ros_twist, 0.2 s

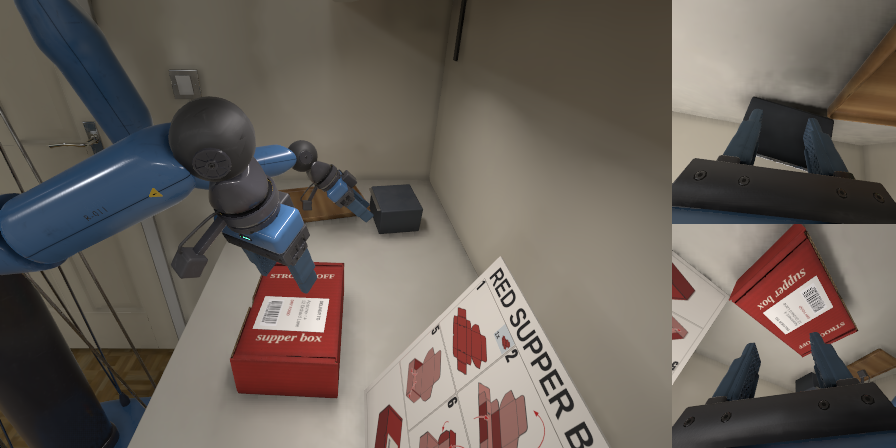R 569 117 205, 4 37 -93, -99 11 0, 60. L 504 593 49, 61 36 -71, -51 86 0, 50. Base. Camera 801 -215 518, -37 78 -51, 91 42 -1

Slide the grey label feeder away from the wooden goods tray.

right_twist: {linear: {x: 0.000, y: 0.000, z: 0.000}, angular: {x: 0.00, y: 0.00, z: 0.00}}
right_gripper: {position: 0.060}
left_twist: {linear: {x: 0.055, y: 0.031, z: -0.032}, angular: {x: 0.00, y: 0.00, z: 0.00}}
left_gripper: {position: 0.050}
cmd_vel: {linear: {x: 0.000, y: 0.000}, angular: {z: 0.00}}
